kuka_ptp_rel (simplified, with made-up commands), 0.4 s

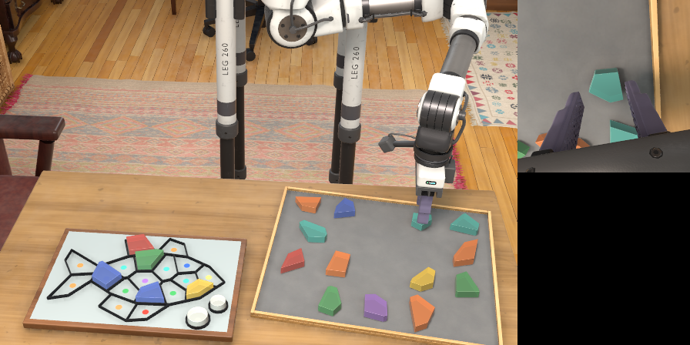R joints -96 100 98 117 85 79 76, 578 272 50, -1 1 -100, -99 10 1, 45. Torso joints 667. Base. Camera 1680 18 946, -80 -5 -60, -6 100 0

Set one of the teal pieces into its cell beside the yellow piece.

PTP_REL {A1 -0.03, A2 -1.19, A3 1.87, A4 0.26, A5 2.24, A6 -1.56, A7 -0.45}
